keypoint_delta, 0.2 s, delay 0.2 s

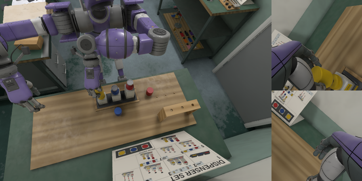R -364 526 191, 1 100 0, 42 0 -91, 50, tips 15 14 125, 24 80 126, 6 80 125, -10 40 66. L -145 585 272, 20 98 -2, 9 0 100, 35, tips 15 -20 124, 24 -70 125, 6 -71 126, -11 -43 56. Base. Camera 766, 6 90 42, 100 -7 0

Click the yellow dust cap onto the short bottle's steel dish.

R500500500498500504502500496t500500500i500500500m500500500r500500500 L500529501499500484501500514t501476493i498511497m500513496r500500500 B500500500
